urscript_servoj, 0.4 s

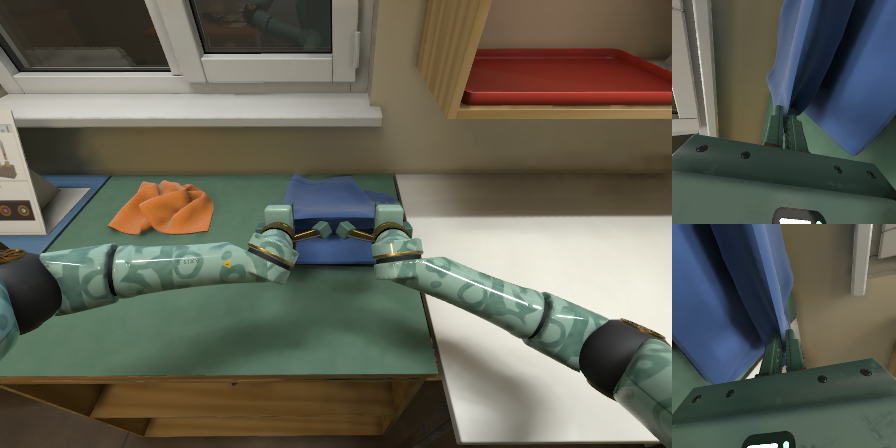R joints 54 24 -68 97 11 -80 7, 631 -99 869, 90 -1 -43, 43 0 90, 7. L joints 74 28 -95 97 22 -83 29, 631 106 867, 90 1 -44, -44 -1 -90, 5. Torso joints 286. Base. Head 0 46. Camera 168 0 1323, 70 0 -72, 0 -100 0
servoj([0.9338, 0.4217, -1.1898, 1.6898, 0.1972, -1.4035, 0.1236]) # right
rq_move(239) # right
servoj([1.2846, 0.4895, -1.6522, 1.6997, 0.3788, -1.4437, 0.5050]) # left
rq_move(243) # left
set_torso([0.286])
set_base([0.000, 0.000, 0.0000])
set_head([-0.0004, 0.8004])

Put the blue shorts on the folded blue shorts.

servoj([0.9132, 0.4261, -1.1850, 1.7124, 0.2100, -1.4292, 0.1267]) # right
rq_move(242) # right
servoj([1.2670, 0.4989, -1.6519, 1.7239, 0.3804, -1.4622, 0.5128]) # left
rq_move(255) # left
set_base([0.000, 0.000, -0.0001])
